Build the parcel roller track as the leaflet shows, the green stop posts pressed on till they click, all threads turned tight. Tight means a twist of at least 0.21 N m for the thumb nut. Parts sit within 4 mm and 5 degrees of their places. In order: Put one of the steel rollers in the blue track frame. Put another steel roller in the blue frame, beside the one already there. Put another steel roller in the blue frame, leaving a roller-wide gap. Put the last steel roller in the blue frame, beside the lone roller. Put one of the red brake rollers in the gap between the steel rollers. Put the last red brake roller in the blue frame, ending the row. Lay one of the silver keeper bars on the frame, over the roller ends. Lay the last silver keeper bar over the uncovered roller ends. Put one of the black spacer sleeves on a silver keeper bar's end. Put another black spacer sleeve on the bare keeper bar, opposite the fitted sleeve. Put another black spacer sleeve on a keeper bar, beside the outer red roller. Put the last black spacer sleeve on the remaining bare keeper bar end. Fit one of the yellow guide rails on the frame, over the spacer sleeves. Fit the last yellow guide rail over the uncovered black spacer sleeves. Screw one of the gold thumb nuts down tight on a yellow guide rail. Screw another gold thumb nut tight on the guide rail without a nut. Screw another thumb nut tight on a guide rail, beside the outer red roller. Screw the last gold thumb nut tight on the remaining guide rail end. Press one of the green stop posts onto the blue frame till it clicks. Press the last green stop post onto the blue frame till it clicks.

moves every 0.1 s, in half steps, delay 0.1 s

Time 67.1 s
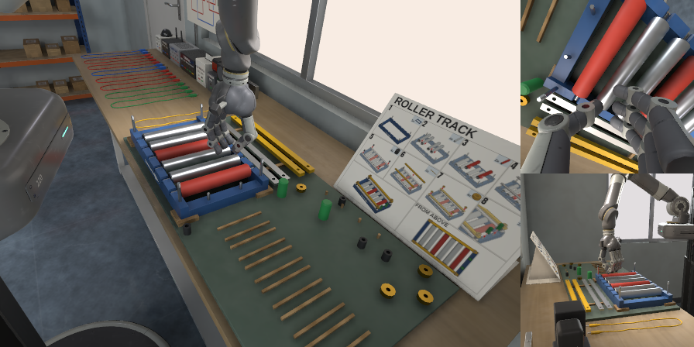C536 R493610432495600501407495536011t500483674i530516677m500517677r470516677e488474356

R532500583500424497500t500496502i500502501m500501501r500503501
R529500583500426497500r500503501
R529502583502426499500
R529506580502430499500m500501501
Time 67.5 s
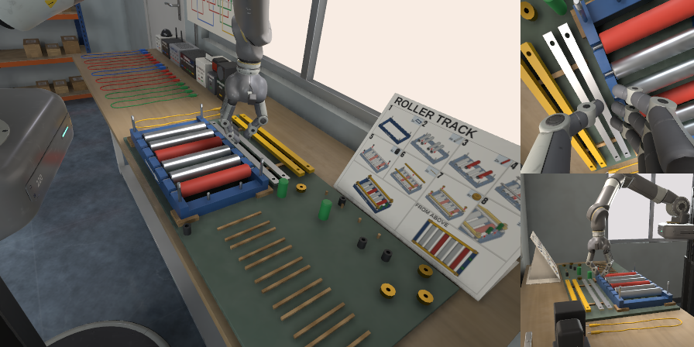C536 R500610450495600499402495479012t500482675i530517678m500517677r470517678e491487367

R527512572503444497500
R519516557503462497500
R513522534500482497500
R506524513
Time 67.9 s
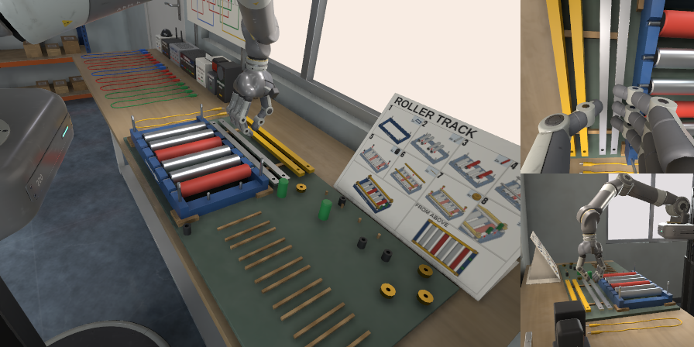C536 R505613465496600498417495445014t500480676i530517678m500518678r470518678e489499379

R501514502502500499500
hold
R502498499
hold
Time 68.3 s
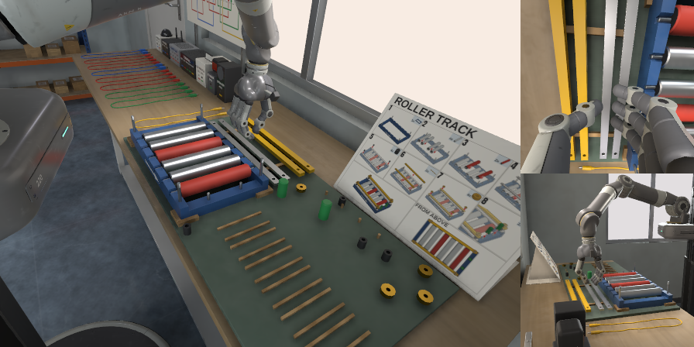C536 R505616465497600498417496445014t500480676i530517678m500518678r470518678e488502381

R500504500
R500514500
R500524500e506520500
R500530500
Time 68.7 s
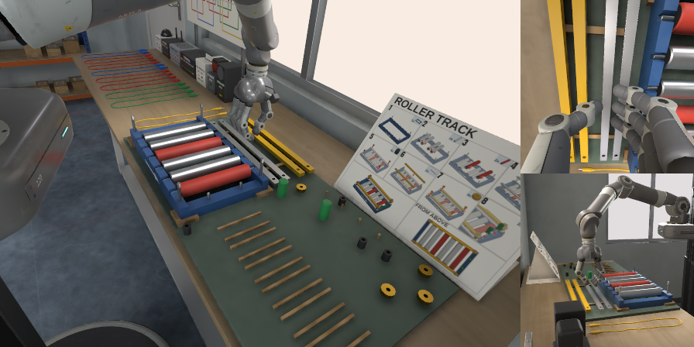C536 R505617465497600498417496445014t500480676i530517678m500518678r470518678e489503381

R502530499
R500524500
R497520500
R499518498
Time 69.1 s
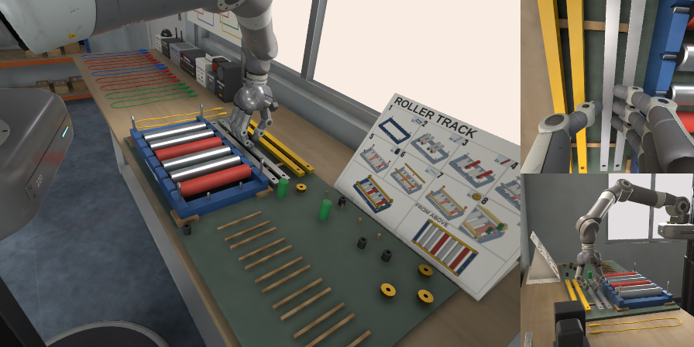C536 R506623465497600498417496445014t500480676i530517678m500518678r470518678e489508382

R502514499502500499500
R504508502
R505502503
R507500505
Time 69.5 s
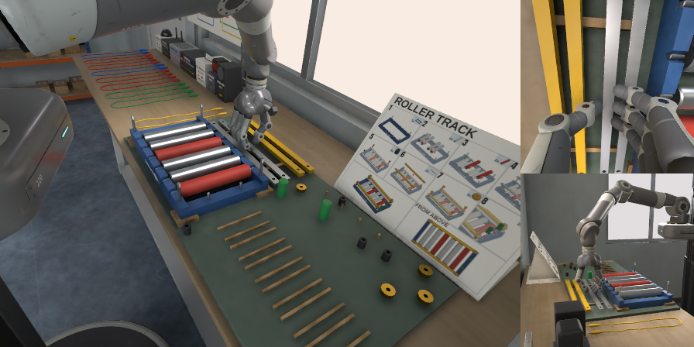C536 R506626466497600498417497445014t500480676i530518678m500518678r470518678e489509382

R508500504
R505500503
hold
hold
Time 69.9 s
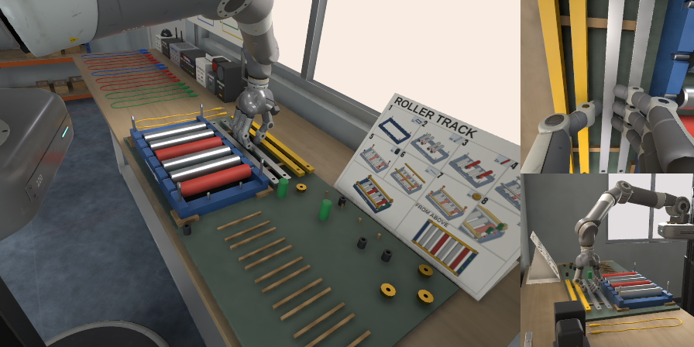C536 R507626466497600498417497445014t500480676i530518678m500518678r470518678e489510383

Rt500498500i500501500m500501499r500501500
R497500497t500490500i500511500m500510499r500509500
R495500494t500488500i500515500m500514499r500512500
R495500494t500490500i500511500m500511500
Rt500493500m500505500
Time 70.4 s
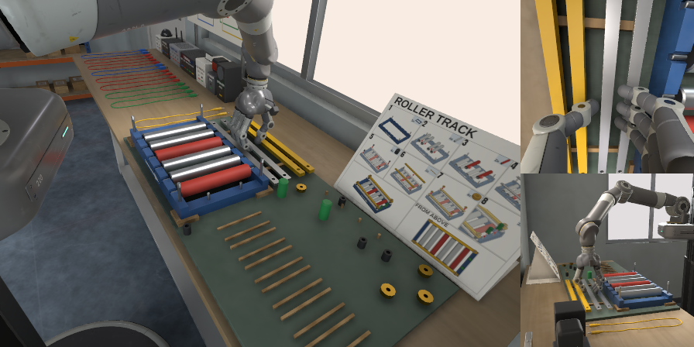C536 R506626466498600498417497445033t500472676i530528678m500528677r470527678e489510382

Rm500501501
Rr500503501
Ri500501501
Ri500500501
Rt500503500i500497500m500496500r500497500
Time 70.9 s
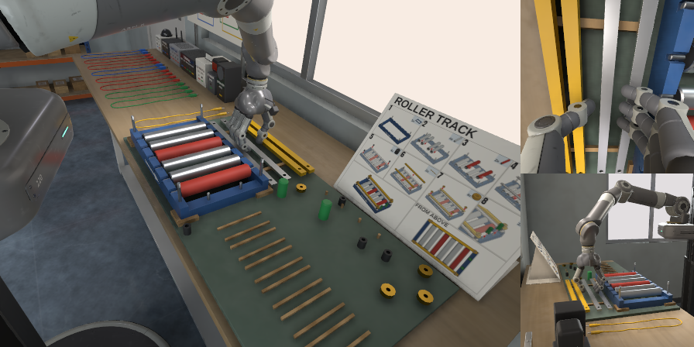C536 R506626466497600498417497445040t500467676i530531678m500530678r470530678e490509382

R500502500t500504500i500495500m500495500r500495500
Rt500504500i500495500m500495500r500495500
R501500502t500504500i500495500m500495500r500495500
Rt500504500i500495500m500496500
R500500500498500501500t500504500
